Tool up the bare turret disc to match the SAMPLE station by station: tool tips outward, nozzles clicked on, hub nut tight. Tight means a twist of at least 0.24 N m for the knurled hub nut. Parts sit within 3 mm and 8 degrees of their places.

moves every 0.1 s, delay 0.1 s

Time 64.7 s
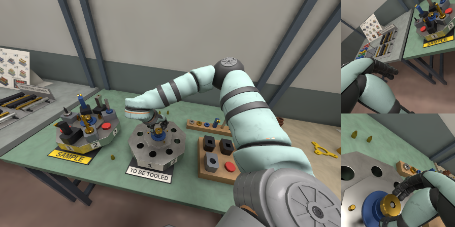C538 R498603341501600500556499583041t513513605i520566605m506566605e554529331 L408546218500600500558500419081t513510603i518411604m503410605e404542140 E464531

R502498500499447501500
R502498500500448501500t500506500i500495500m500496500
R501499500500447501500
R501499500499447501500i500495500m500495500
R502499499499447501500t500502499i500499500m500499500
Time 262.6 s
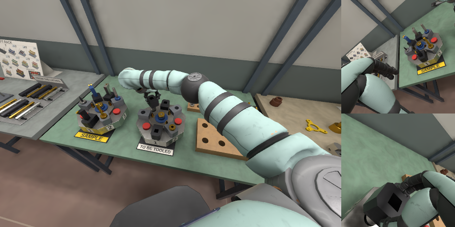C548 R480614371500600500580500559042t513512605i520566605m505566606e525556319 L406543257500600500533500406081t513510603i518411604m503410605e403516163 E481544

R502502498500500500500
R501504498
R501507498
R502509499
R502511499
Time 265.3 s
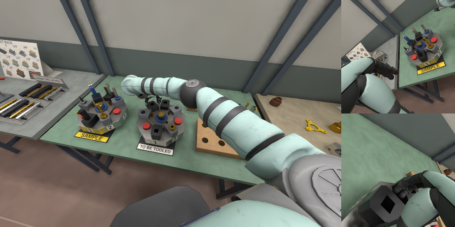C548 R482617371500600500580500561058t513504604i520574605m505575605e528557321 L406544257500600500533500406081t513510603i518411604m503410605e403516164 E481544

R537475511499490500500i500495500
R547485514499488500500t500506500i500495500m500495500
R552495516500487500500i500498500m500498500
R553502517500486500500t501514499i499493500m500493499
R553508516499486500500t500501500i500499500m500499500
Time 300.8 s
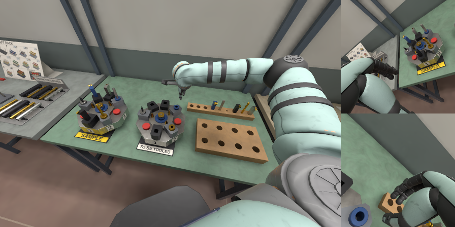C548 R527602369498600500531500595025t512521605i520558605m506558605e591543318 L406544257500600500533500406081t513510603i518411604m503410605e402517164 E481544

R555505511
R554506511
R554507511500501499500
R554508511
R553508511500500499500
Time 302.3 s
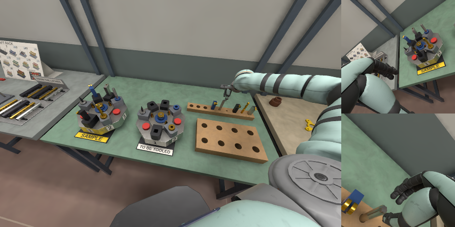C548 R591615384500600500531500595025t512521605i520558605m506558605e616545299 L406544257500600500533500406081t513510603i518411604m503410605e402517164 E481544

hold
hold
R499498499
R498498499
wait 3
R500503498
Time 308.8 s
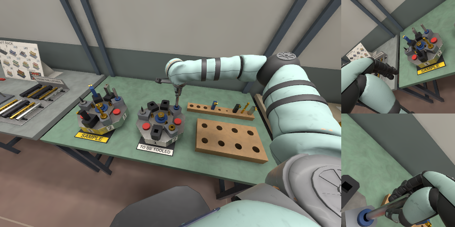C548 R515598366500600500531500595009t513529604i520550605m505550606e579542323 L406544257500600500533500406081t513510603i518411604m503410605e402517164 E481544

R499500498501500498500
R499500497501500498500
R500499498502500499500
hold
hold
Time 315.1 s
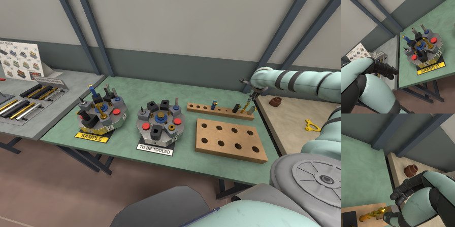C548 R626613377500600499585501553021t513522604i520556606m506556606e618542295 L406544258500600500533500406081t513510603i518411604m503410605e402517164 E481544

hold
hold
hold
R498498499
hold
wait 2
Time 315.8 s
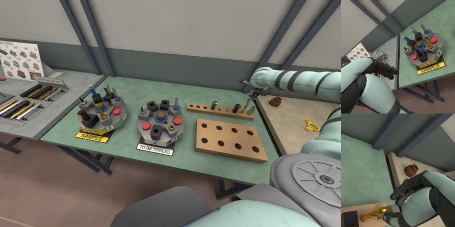C548 R625613377500600500585500553021t513522604i520556606m506556606e618542295 L406544258500600500533500406081t513510603i518411604m503410605e402517164 E481544

R501503499
R502509499
R501516499
R501522499
R500524499
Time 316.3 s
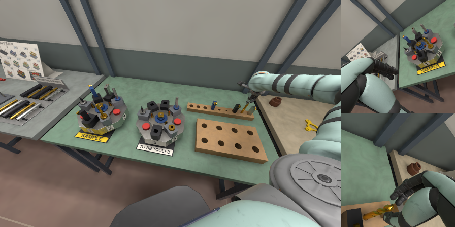C548 R626621377500600499585500553021t513522604i520556606m506556606e617545298 L406544258500600500533500406081t513510603i518411604m503410605e402517164 E481544

R499522499
R500516499
R500509499
R499503499
hold
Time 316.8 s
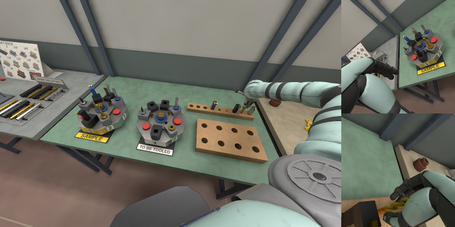C548 R626629377500600500585500553021t513522604i520556606m506556606e615549300 L406544258500600500533500406081t513510603i518411604m503410605e402517164 E481544

hold
Rt500502500i500497500m500496500
Rt500504500i500494500m500494500
Rt500504500
Rt500504500i500494499m500494499
Rt500504500i500494500m500494500
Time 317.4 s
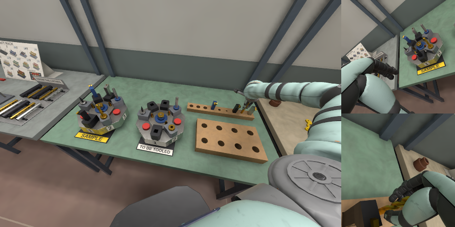C548 R626629377500600500585500553011t513526604i520550605m506550605e615549300 L406544258500600500533500406081t513510603i518411604m503410605e402517164 E481544

Rt500504500i500495500m500494500
Rt500502500i500495500m500495500
Ri500499499m500498499
Rt500507498i499498499m499498498
Rt501509498i499498499m499497498
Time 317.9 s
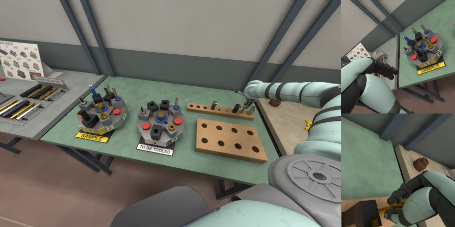C548 R626629377500600500585500553006t513527605i520546605m506546606e615549300 L406544258500600500533500406081t513510603i518411604m503410605e402517164 E481544

Rt501509497i499496499m499496498
hold
Rt500507498i499495498
hold
Rt500504499m500498499
R500497499t500505499i500497499
R500491499
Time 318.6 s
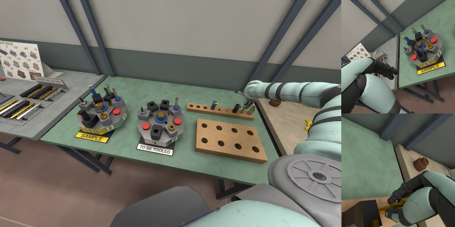C548 R626629377500600500585500553005t513528604i520546605m505545605e615549300 L406544258500600500533500406081t513510603i518411604m503410605e402517164 E481544

R500483499
R500473499
R499464498
R496455497t501506498i499496499
R492449496500499500500t501507498m500497499
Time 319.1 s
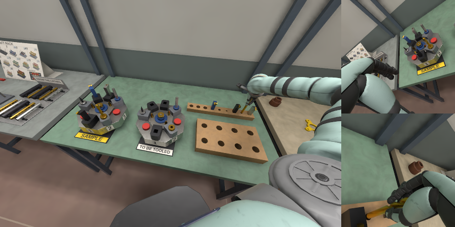C548 R625616377500600500585500553005t513529605i521546605m505545605e618542295 L406544257500600500533500406081t513510603i518411604m503410605e402517164 E481544

R481450492500496500500i498495498
R469455487500493500500
R459463483500491500500
R451472480499490500500
R447479478499489500500
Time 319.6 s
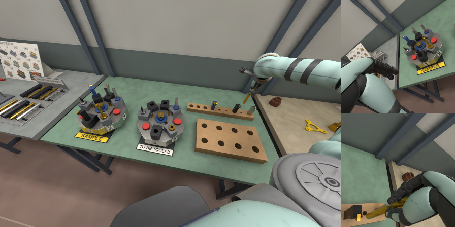C548 R610593371500600501578499563004t513529604i520546605m505545605e621534288 L406544258500600500533500406081t513510603i518411604m503410605e402517164 E481544

R446484478499489501500
R445488478499489501500
R444492478499488500500
R444495477500488500500
R444497477500488501500e489496515
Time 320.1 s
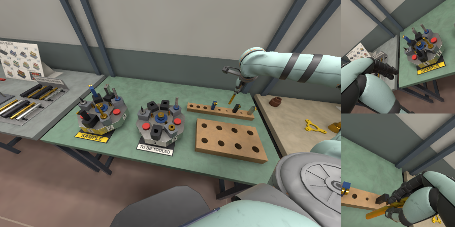C548 R580587359501600501563499578004t513529604i520546605m505545605e619533290 L406544258500600500533500406081t513510603i518411604m503410605e402517164 E481544

R444499477499488501500e485497520
R444500477499488501500
R444502477499488501500
R444503477499488500500
R444505477499488500500
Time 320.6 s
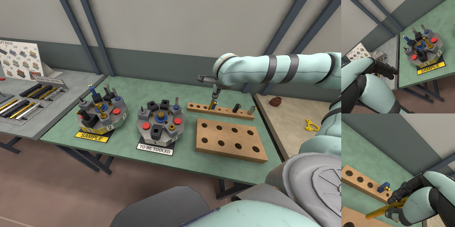C548 R550588347500600500543499590004t513529604i520546605m505545605e608533304 L406544257500600500533500406081t513510603i518411604m503410605e402516164 E481544

R445506477500488501500
R446508477500489501500
R447509477499489501500
R452510479499489501500
R459509482500491501500
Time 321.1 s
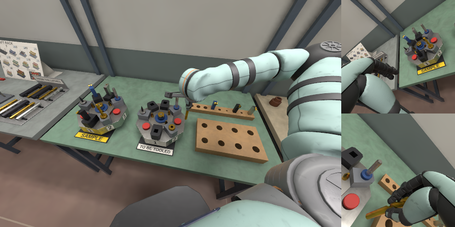C548 R520593334501600500523500597004t513529604i520546605m505545605e585534319 L406544257500600500533500406081t513510603i518411604m503410605e402516164 E481544

R471507487500494501500
R483504492500496501500
R493501496
hold
R502499499
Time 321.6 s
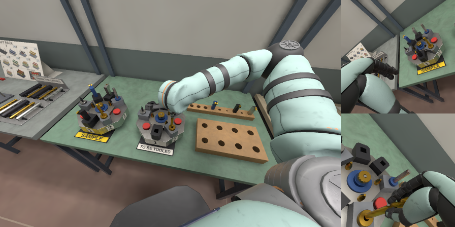C548 R508596330500600500514500599004t513529604i520546605m505545605e576535323 L406544257500600500533500406081t513510603i518411604m503410605e403517164 E481544

hold
hold
hold
hold
R502499499
hold
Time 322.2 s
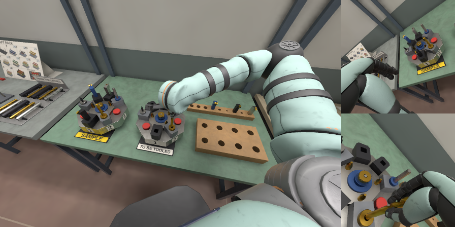C548 R508596330500600500514500599004t513529604i520546605m505545605e576535323 L406544257500600500533500406081t513510603i518411604m503410605e403517164 E481544

Rt500507498m500498499
hold
hold
R501499499500500499500
R500499499501500498500
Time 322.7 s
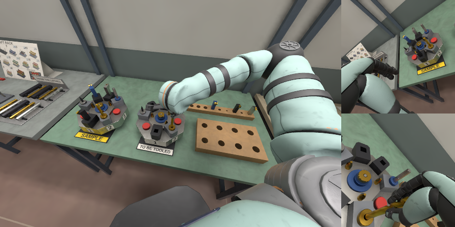C548 R508596330500600500514500599004t512529604i520546605m505545605e576535323 L406544257500600500533500406081t513510603i518411604m503410605e402517164 E481544

R500499499501500498500
R500500499500500498500
hold
hold
hold
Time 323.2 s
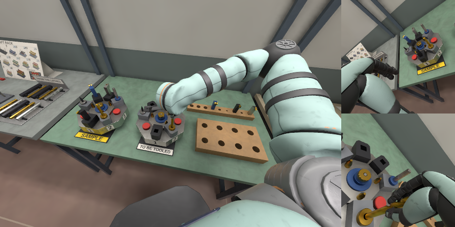C548 R508597330503600501514499599004t512529604i520546605m505545605e574535323 L406544257500600500533500406081t513510603i518411604m503410605e403517164 E481544

R501499499
R501501500
R500504500
R500505499
R501503499
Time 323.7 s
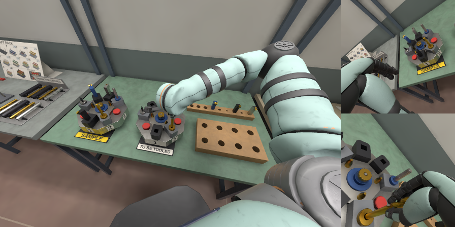C548 R508599330503600501514499599004t512529604i520546605m505545605e573536324 L406544257500600500533500406081t513510603i518411604m503410605e402517164 E481544

hold
hold
hold
R501504499
R501511499
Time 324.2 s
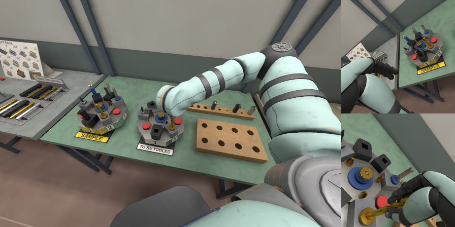C548 R508600330503600501514499599004t512529604i520546605m505545605e573537324 L406544257500600500533500406081t513510603i518411604m503410605e403517164 E481544

R501516499
R501517499
R501513499
R501507499
R501503499
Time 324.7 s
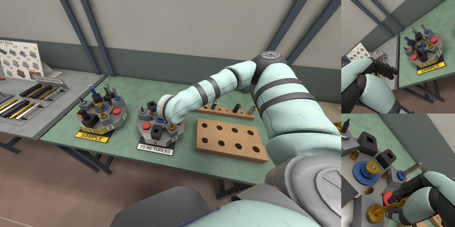C548 R508608330503600501514499599004t512529604i520546605m505545605e572543325 L406544257500600500533500406081t513510603i518411604m503410605e403517164 E481544

hold
hold
hold
Rt500504499i500497499m500499499
Rt500499500i500499500m500499500
Ri500501500m500501500
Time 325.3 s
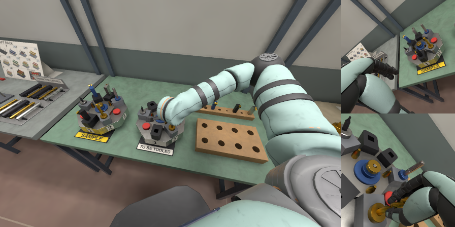C548 R508609330503600501514499599005t512529605i520546605m505546605e572543325 L406544257500600500533500406081t513510603i518411604m503410605e403517164 E481544

Rt500498500i500502500m500502500
Rt500498500i500503500m500503500
Rt500497500i500503500m500503500
Rt500494500i500508500m500509500
Rt501497500
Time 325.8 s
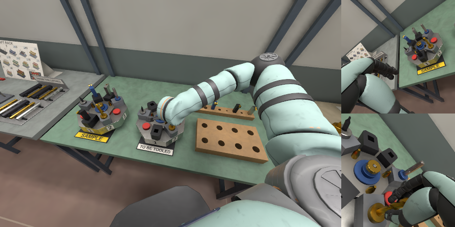C548 R508609330503600501514499599012t512525605i520550606m505549606e572543325 L406544257500600500533500406081t513510603i518411604m503410605e402517164 E481544

hold
hold
hold
hold
R501495499
R501488499
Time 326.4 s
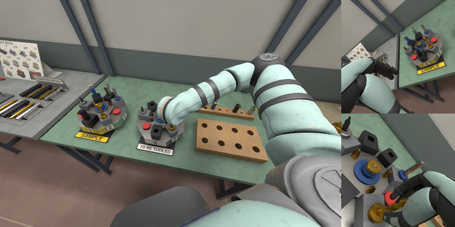C548 R508609330503600501514499599021t513523605i520556606m505556606e572543325 L406544257500600500533500406081t513510603i518411604m503410605e402517164 E481544

R501480499
R501472499e503484496
R502468500e506482495 Le499498500
R505467501500501500500e507479493
R514470503500505500500t500496500i500503500m500503500e514480491
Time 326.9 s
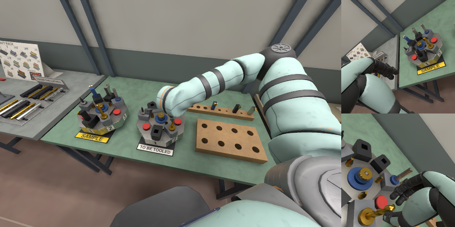C548 R508596330503600501514499599021t513523605i520556606m505556606e575534323 L406545258500600500533500406081t513510603i518411604m503410605e402517164 E481544

R528476509500510500500e524485488
R540485513500514500500t500497500
R551493516500517500500
R556499518500520500500
R557503518500521500500
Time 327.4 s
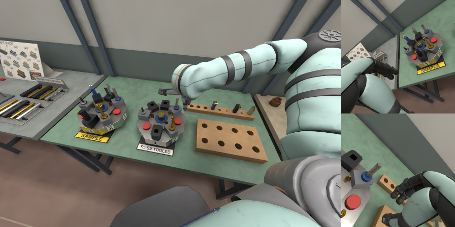C548 R528587337502600500538499593027t513519605i520559606m505559606e594529313 L406544257500600500533500406081t513510603i518411604m503410605e402517164 E481544

R556505518500520500500
R556507518500520499500
R556509518501520499500
R556511518501520499500
R555512518501520500500
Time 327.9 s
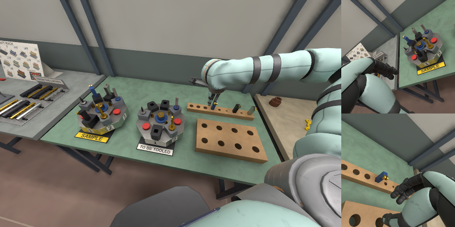C548 R559592347501600499570500571027t513519605i520559606m505559606e610531301 L406544258500600500533500406081t513510603i518411604m503410605e402517164 E481544

R555512518501520500500
R555513518500519499500
R555514518500519499500
R555515518501520499500
R555515518501520499500
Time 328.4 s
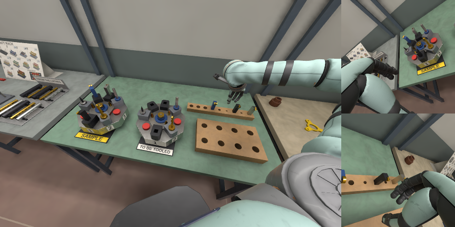C548 R589599358500600498592500540027t513519605i520559606m505559606e616535296 L406544258500600500533500406081t513510603i518411604m503410605e402517164 E481544

R554516517501519500500
R554517517501519500500
R553517517502519499500
R553518517502518498500
R549518516501517499500
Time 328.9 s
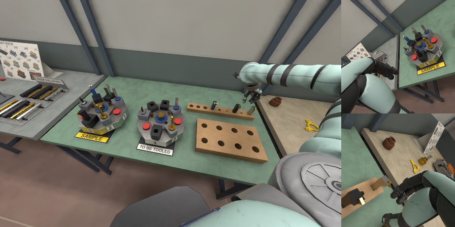C548 R619609368499600499600501504027t513519605i520559606m505559606e614541300 L406544258500600500533500406081t513510603i518411604m503410605e402517164 E481544

R543518514501515499500
R533515510501512499500
R520511506501507499500
R509507502501503498500
R503502500
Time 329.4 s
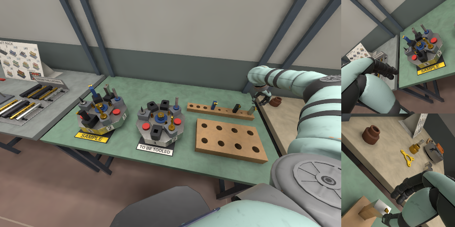C548 R637618374499600499598501482027t513519605i520559606m505559606e608550307 L406544257500600500533500406081t513510603i518411604m503410605e402517164 E481544

hold
hold
hold
hold
hold
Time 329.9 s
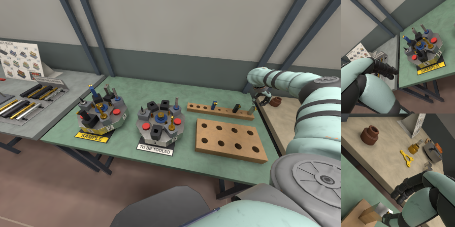C548 R637618374500600500598500482027t513519605i520559606m505559606e608550308 L406544258500600500533500406081t513510603i518411604m503410605e402517164 E481544

R499498499
hold
hold
R499503498
R500508498
R501513499
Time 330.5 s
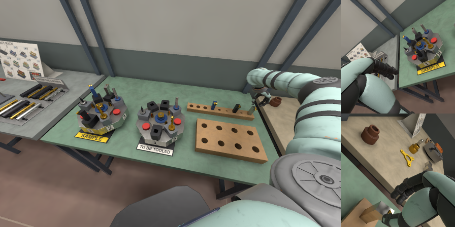C548 R637620374500600500598500482027t513519605i520559606m505559606e608551308 L406544258500600500533500406081t513510603i518411604m503410605e402517164 E481544

R500516499
R500514499
R499508499
R500502498
R500499498
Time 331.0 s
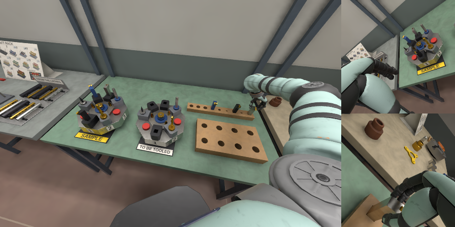C548 R637627374500600500598500482027t513519605i520559606m505559606e606555309 L406544257500600500533500406081t513510603i518411604m503410605e402517164 E481544

hold
Rt500504500i500496500m500497500
Rt500506500i500494500m500494500
Rt500506500i500494500
Rt500505500i500494500m500494500
Rt500501500i500498500m500499500
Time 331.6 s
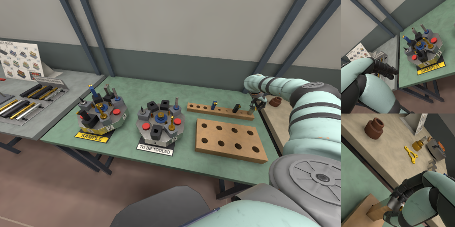C548 R637627374500600500598500482018t513524605i520554606m505554606e606555309 L406544257500600500533500406081t513510603i518411604m503410605e402517164 E481544

Rt500506498i499497498m500497498
Rt501512497i499495498m500496498
Rt501515495i498493497m500494497
Ri499493498
Ri499492498m500493497
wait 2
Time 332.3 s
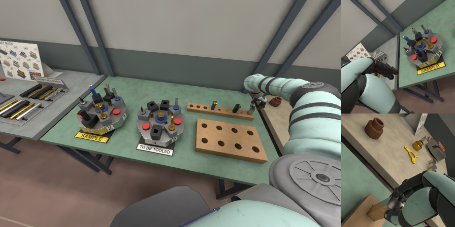C548 R637627374500600500598500482015t513525604i520553605m506553605e606555309 L406544257500600500533500406081t513510603i518411604m503410605e402517164 E481544

hold
hold
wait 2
R499490499
R499482499
R500472498
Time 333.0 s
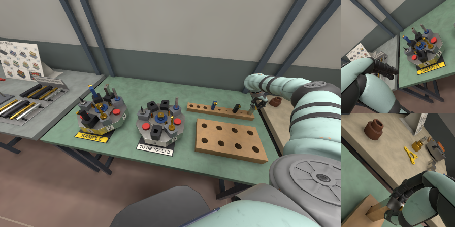C548 R637624374500600500598500482015t513525604i521553605m506553605e607553308 L406544257500600500533500406081t513510603i518411604m503410605e402517164 E481544

R499464498
R496455498500499500500e505477493 Le500500500
R492450499500496500500e505474491
R481451499500488500500
R469455499500481500500
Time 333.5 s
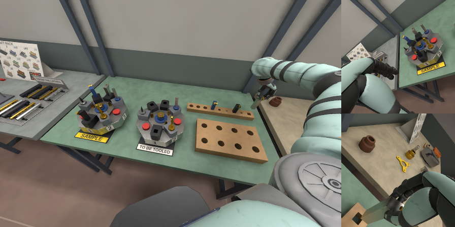C548 R633601374500600500600500491015t513525604i521553605m506553605e611541303 L406544257500600500533500406081t513510603i518411604m503410605e402517164 E481544

R461461500500476500500
R457466500499472501500
R455472500499471501500
R454477500500471500500
R454479501500471500500
